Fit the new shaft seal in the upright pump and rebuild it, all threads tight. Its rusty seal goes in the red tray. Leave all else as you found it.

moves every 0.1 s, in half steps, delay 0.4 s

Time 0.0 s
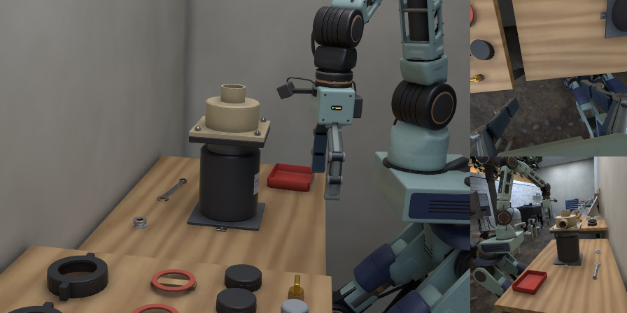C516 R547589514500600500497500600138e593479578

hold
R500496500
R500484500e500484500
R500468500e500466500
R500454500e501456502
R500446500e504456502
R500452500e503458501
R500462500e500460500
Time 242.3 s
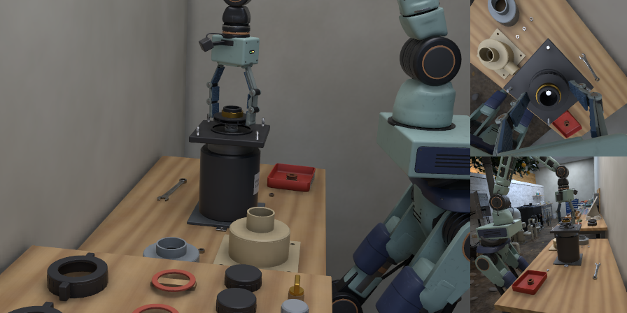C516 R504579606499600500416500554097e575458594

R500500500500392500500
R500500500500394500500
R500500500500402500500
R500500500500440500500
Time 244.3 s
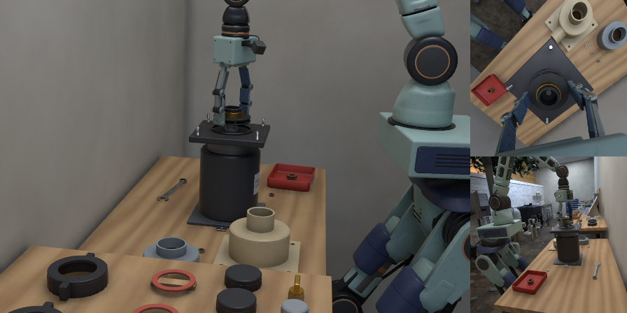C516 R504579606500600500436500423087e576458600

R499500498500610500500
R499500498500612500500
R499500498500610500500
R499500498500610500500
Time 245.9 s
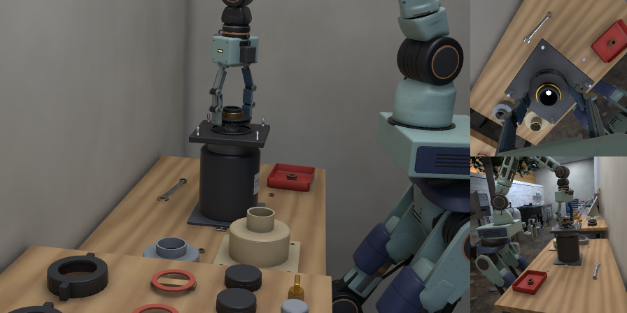C516 R504579606500600500577501563087e574460584

R500500500500616500500
R500500504500610500500
R501500502500574500500
R501500502501534502490
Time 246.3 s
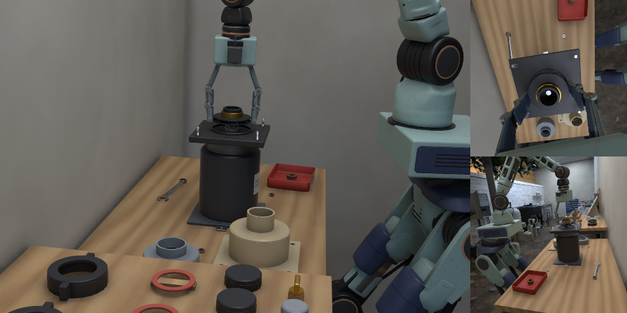C516 R504580606500600500599500488087e573461579

R500500500500514500490
R501500502500508500490
hold
hold
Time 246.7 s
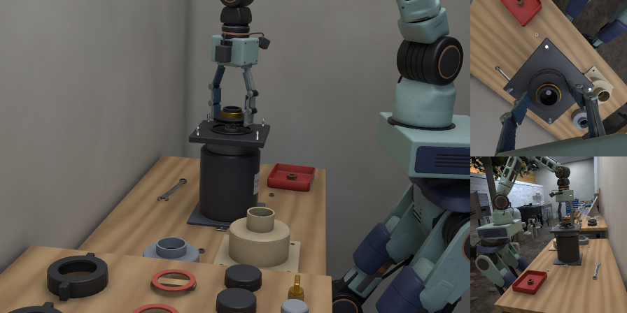C516 R504580605500600500576500435087e572463574

R500500500500506500513
hold
R500500500500504500500
R500500500
R500494500
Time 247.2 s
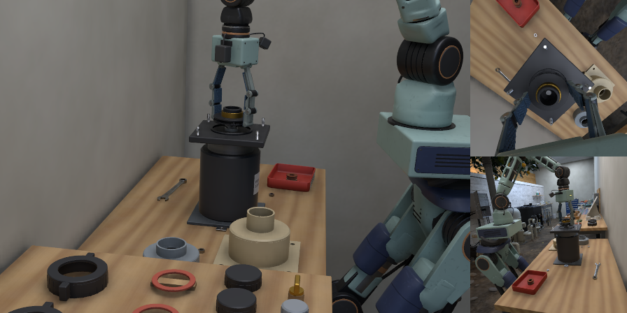C516 R504580606500600500575500433087e572463574

R500484500
R500468500500498500478e515494498
R499456498500492500500
R494448490500484500500
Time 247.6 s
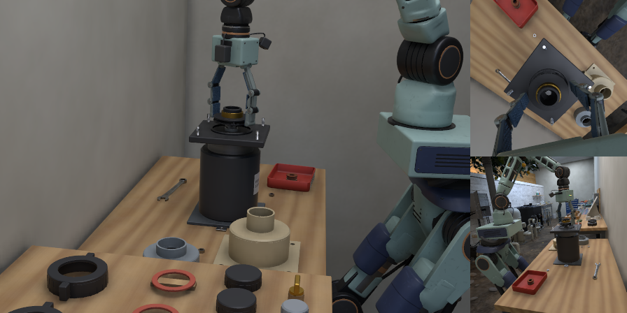C516 R504580606500600499573500432100e572463574

R488444479500478500500
R482456466500474500500
R475480454500472500500
R468508442502472499500
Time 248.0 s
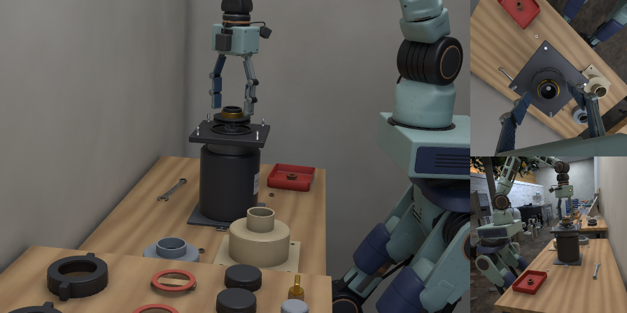C516 R504572605499600499576500435083e575461574

R463532431502472499500
R459548424500472500500
R460556426498472501500
R463560427498472501500
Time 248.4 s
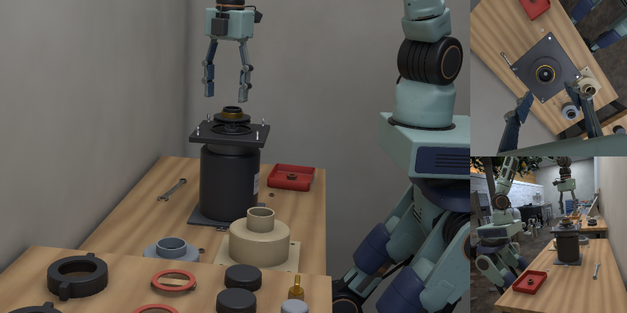C516 R500564597499600500587501451078e578460574

R466560425498472501500
R470560423498470501500
R471560421498470501500
R475560419501472502500
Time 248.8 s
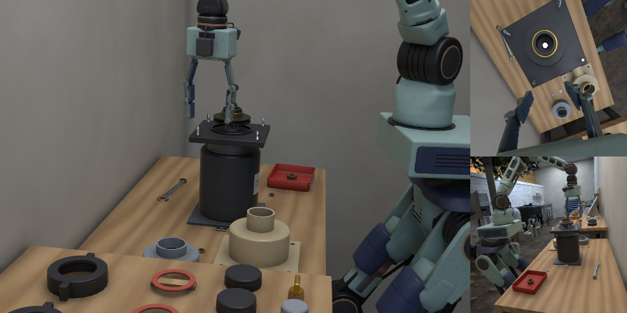C516 R491575581500600500596500471078e570466567

R479560419501472502500
R484560419498472501500
R485558420498472501500
R487558419498472501500
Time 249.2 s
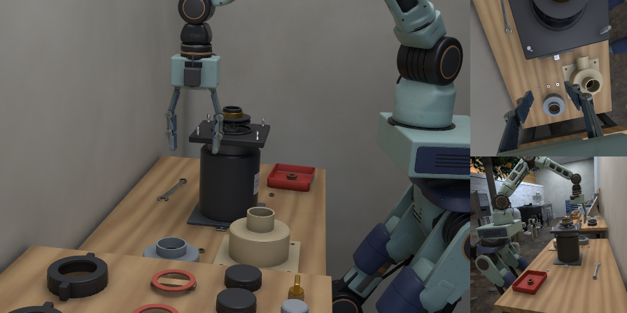C516 R484588565500600500600500492078e562474561

R488562418498472501500
R488562426499472503500
R489564432499474503500
R493556446498476501500
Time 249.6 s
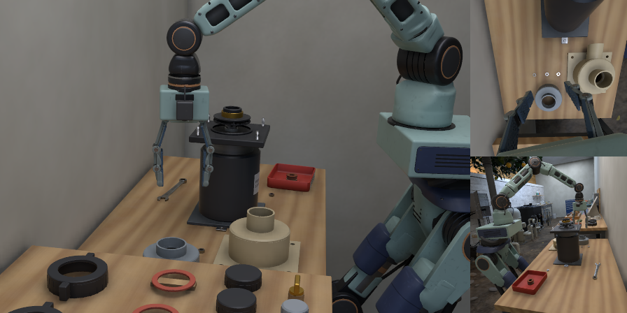C516 R480601547500600500599500514078e556484553

R497544467498480501500
R496528486498488501500
hold
R500502500
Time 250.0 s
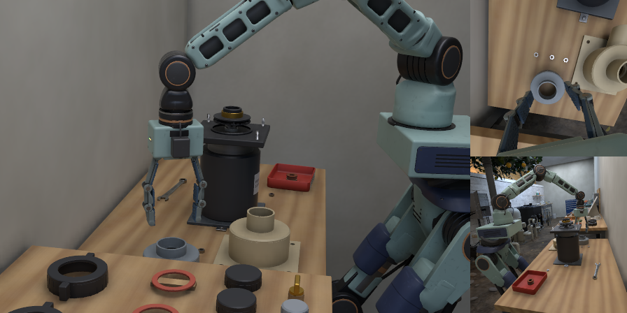C516 R478615531500600500594500533078e551496546

hold
hold
R501514502
R501528502
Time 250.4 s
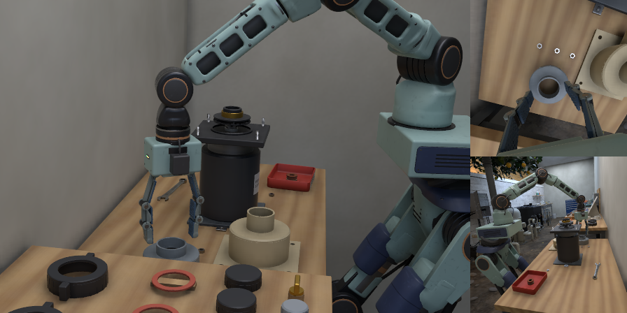C516 R477620528500600500591500541078e548501545

R501530502e496520489
R500522500e498516489
R500514500e498510497
Re500502500
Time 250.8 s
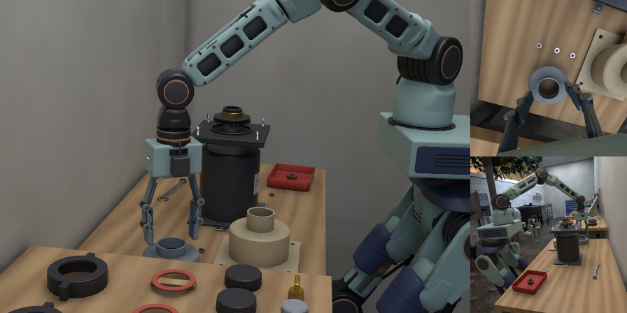C516 R478622528500600499592500540078e548501545

hold
R500498500500500500460
R500500500500500500460
R500500500500500500460
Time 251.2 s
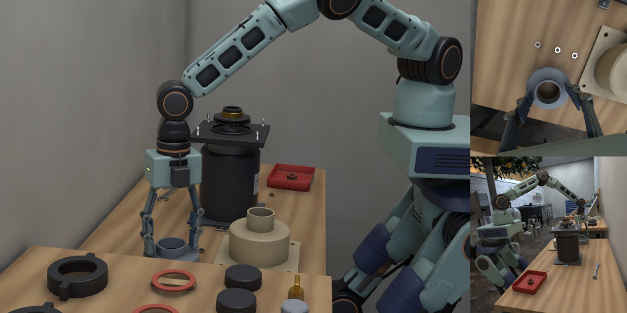C516 R477627528500600499592500540078e547505543

R500500500500500500460
R500500500500500500460
R500500500500500500490
R500500500500500500490
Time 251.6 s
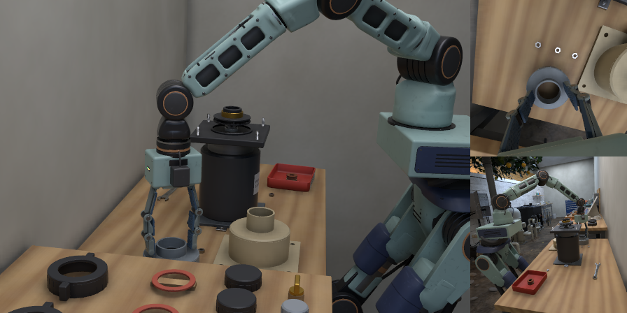C516 R477626528500600499592501540067e547505543

R500500500500500500490
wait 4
R500486500500498500500
R501470502500496500500
R503446505500492500500
R504428511502488499500
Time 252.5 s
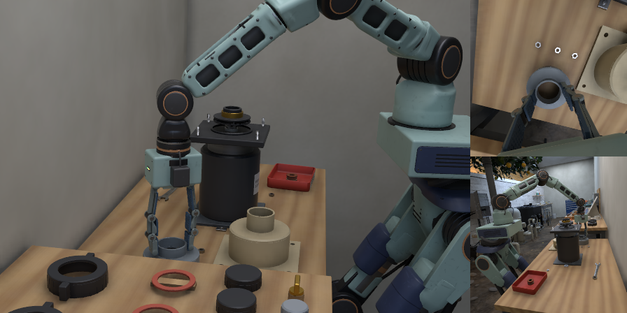C516 R477626528500600499591501540058e547505543

R506410522502484499500
R511404533500480500500
R515404545500480500500
R518408552502482499500
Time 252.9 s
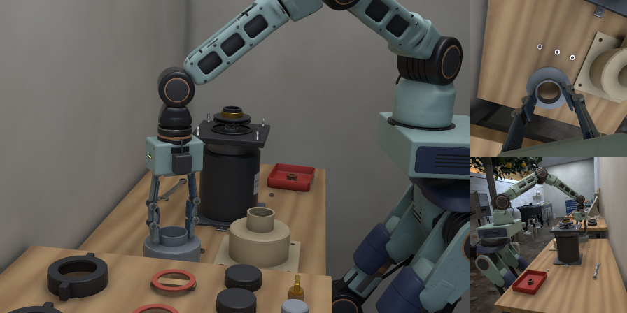C516 R478618529499600499590501544058e549500544

R520414560501482497500
R520416565499480498500
R522422568500480500500
R523422573502482499500
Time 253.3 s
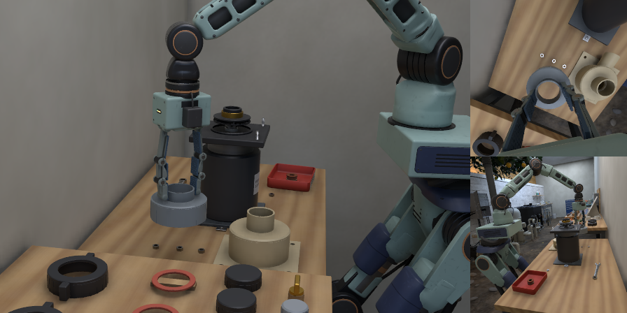C516 R481598537499600500582501557058e555486551

R525428576502482499500
R526430578502480499500
R529434579501480497500
R527436580501482497500
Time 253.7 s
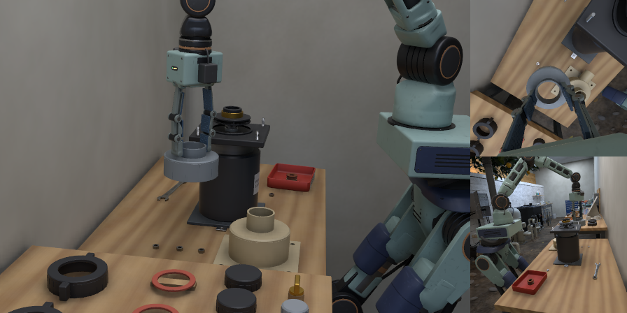C516 R485580551499600499573501568058e563472561

R526438582502482499500
R526440582500482500500
R528446586500482500500
R529452587502480499500
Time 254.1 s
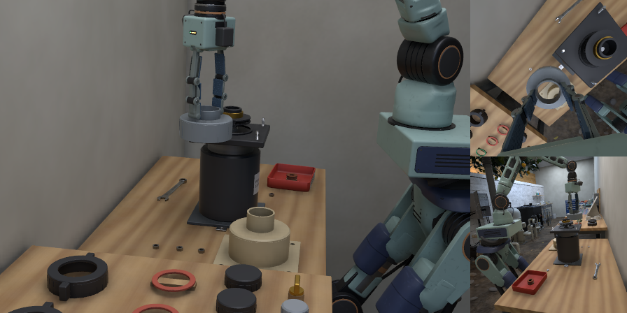C516 R492565568499600499562501578058e572463572

R529462587502480499500
R527480584502482499500
R521506567502484499500
R515528549502482499500
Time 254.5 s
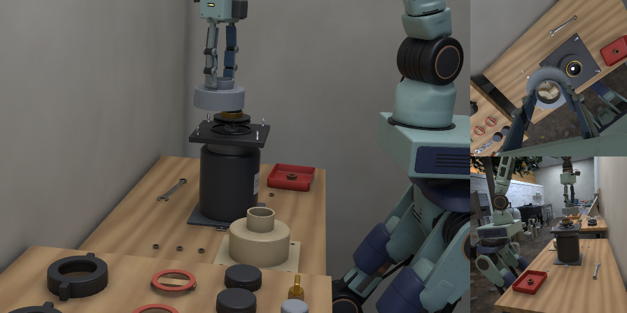C516 R498552587499600499551501586058e581457582

R509548527500484500500
R505560513500488500500
R502560503
R500550500500498500500
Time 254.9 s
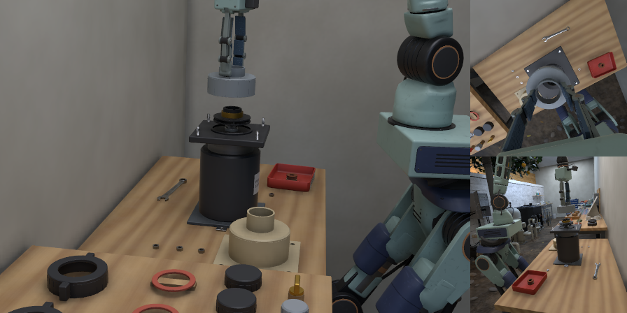C516 R504550603499600500538501593058e587454589

R500528500
hold
hold
hold
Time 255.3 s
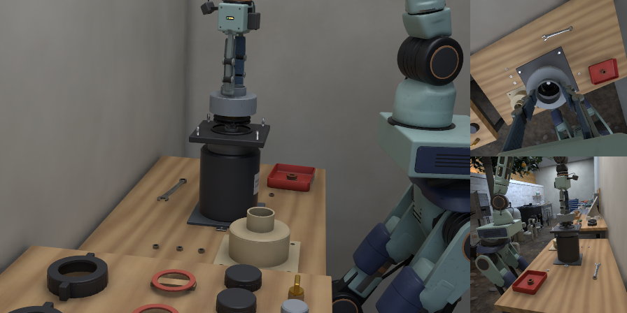C516 R505563606499600500531500595058e583455589

R499516498
R499530498502500499500
R499530498
R500520500
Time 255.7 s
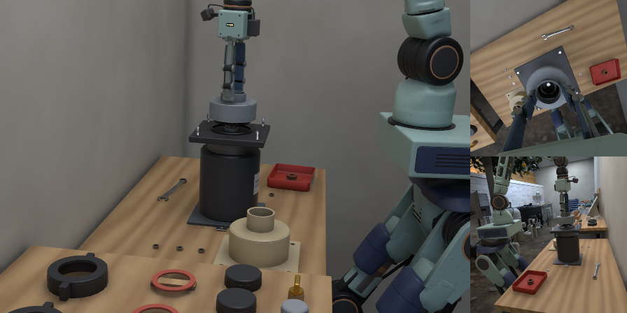C516 R505565606499600500531501595058e582456588

R503516501
R500514500
R500508500
R500502500
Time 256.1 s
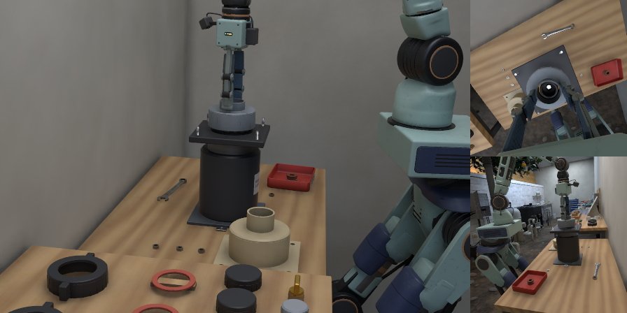C516 R504570606500600500531500595058e579457588

hold
hold
R500502500500500500514
hold
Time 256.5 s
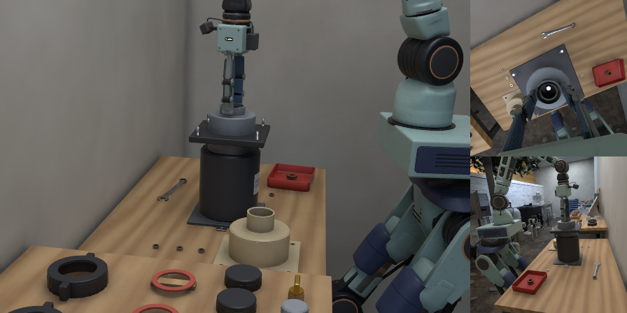C516 R504572606500600500531500595058e578457588

hold
hold
R500494500
R500482500
R501468497500500500504
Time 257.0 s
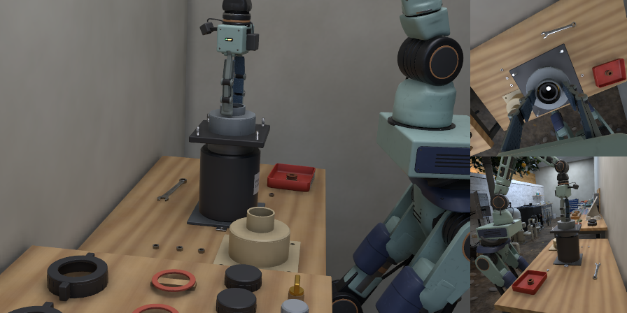C516 R504573606500600500531500595072e578457588

R501456495500498500500
R506456483500496500500
R509462464500494500500
R515480444
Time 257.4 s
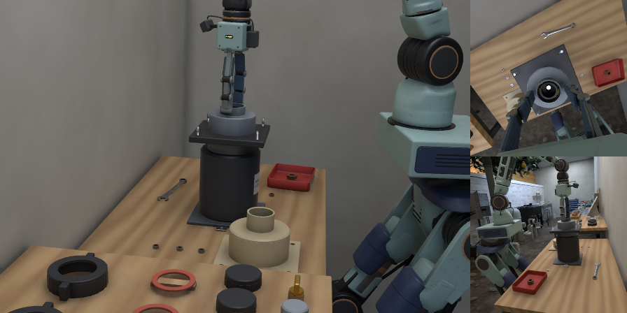C516 R504570606500600500531500595072e579457588

R521498427500496500500
R526512412500494500500
R529522408499494498500
R527532409499494498500
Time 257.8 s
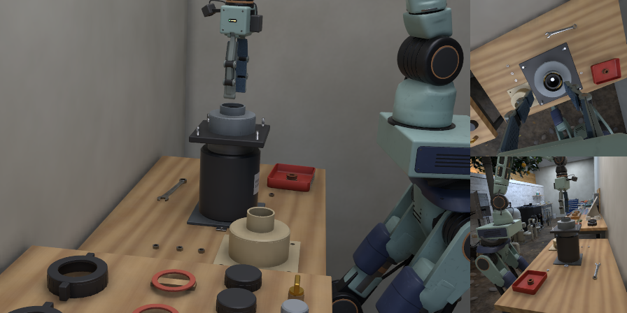C516 R506561600499600500528500596076e585455588

R525538410500496500500e500504472
R526544412500496500500e495506468
R526550415500494500500e489508467
R523560421498494501500
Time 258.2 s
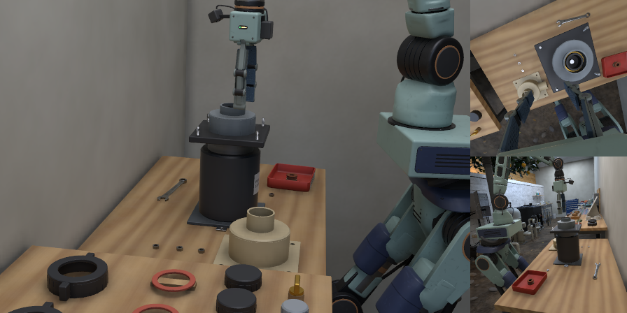C516 R511565581500600500524500597076e589454586

R521568427497494499500
R520578437497494499500
R515586447498496501500
R511588463498496501500
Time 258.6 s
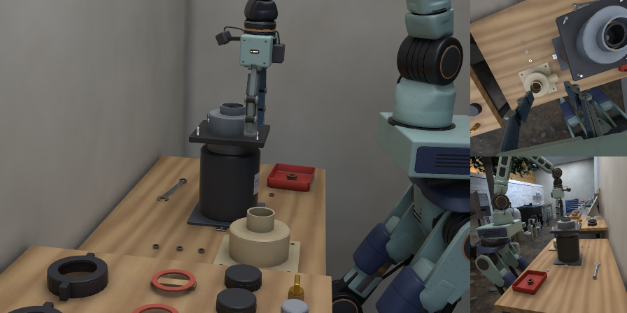C516 R517575562500600501520499598076e588455579

R508588474500494500500
R505578485
R502560492498496501500
R502538499
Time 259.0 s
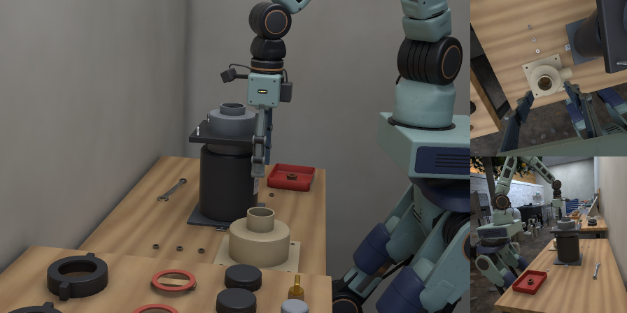C516 R520593549500600500517500599076e581460570

hold
hold
hold
hold
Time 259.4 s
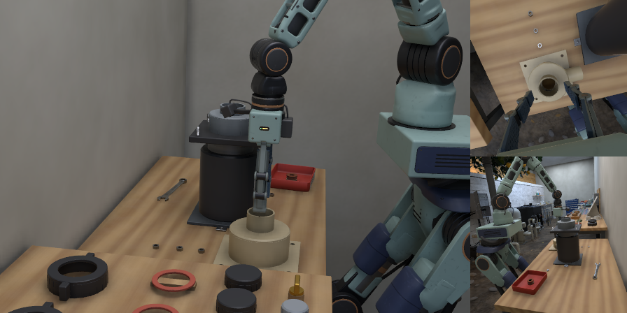C516 R521608546500600501513499599076e571467562

R498518501
R498536501500502500500
R498538501
R500528500
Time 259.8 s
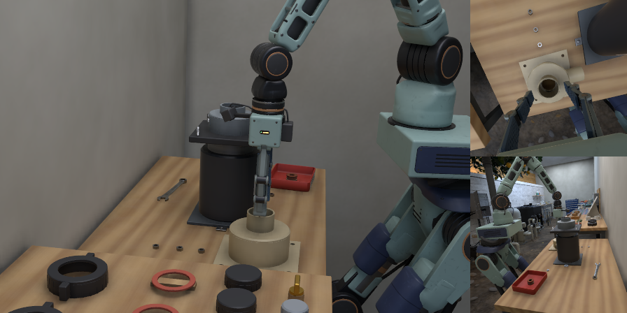C516 R521609546500600500513500599076e570468562

R500522500
R500520500
hold
R500502500
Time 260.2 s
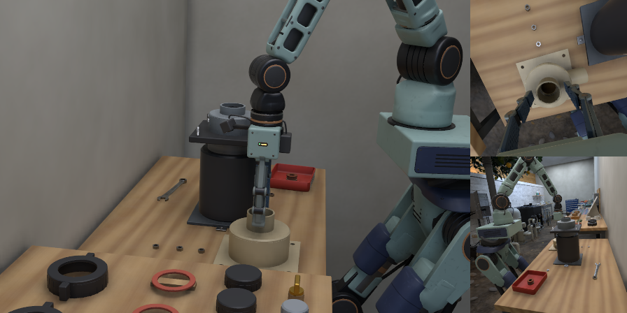C516 R521616546500600500514500599076e566471560

hold
R500500500500500500460
R500500500500500500460
R500500500500500500460
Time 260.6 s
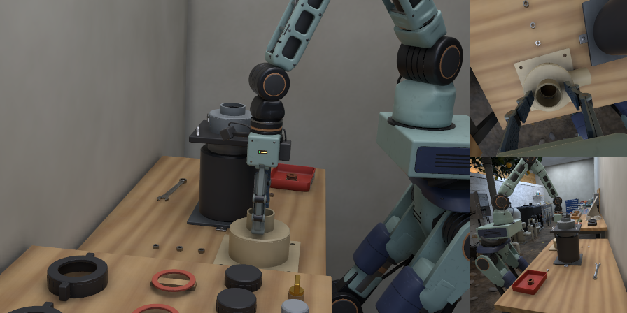C516 R521619546500600500514500599076e564473559

R500500500500500500460
R500500500500500500490
R500500500500500500490
R500500500500500500490
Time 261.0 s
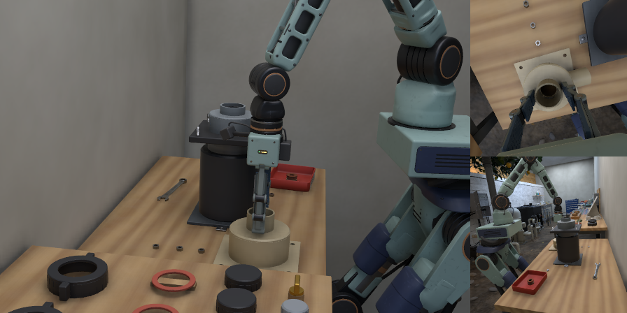C516 R521619546500600500514500599058e564473559

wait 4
R500486500
R500470500
R497444499
R498420501
R498404501
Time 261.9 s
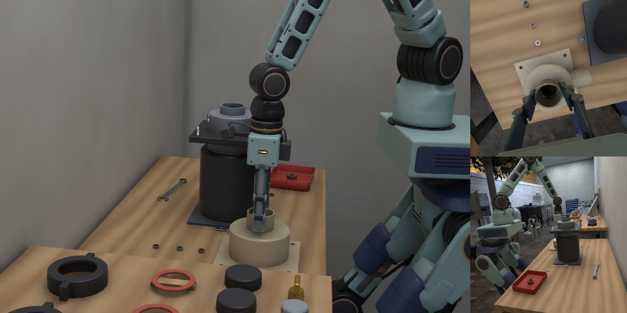C516 R521619546500600500514500599056e564473559

R497394502
R494390501
R492390502
R491394505
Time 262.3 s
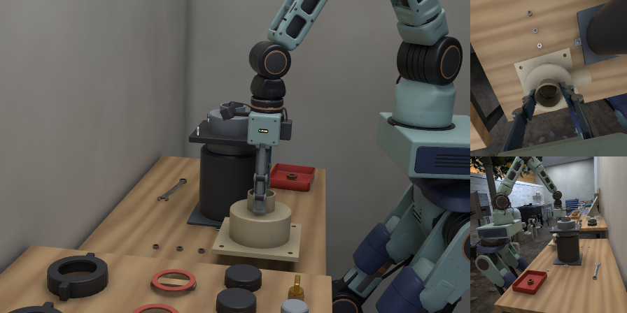C516 R521606546500600500514500599056e570467562

R488394507
R485390509
R481392511
R473396514
